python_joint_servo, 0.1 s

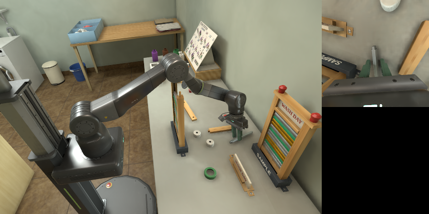R joints -11 78 43 -17 59 2, 780 18 25, 7 -25 -97, -29 92 -26, 28. Torso joints 532. Base. Camera 360 -632 814, 3 79 -62, 99 -11 -9
arm.servo_j([-0.192, 1.354, 0.758, -0.304, 1.022, 0.042])
arm.gripper.move(0.028)
torso.move(0.532)
base.move(0.000, 0.000, 0.000)

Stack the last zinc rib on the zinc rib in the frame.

arm.servo_j([-0.191, 1.361, 0.758, -0.306, 1.013, 0.043])
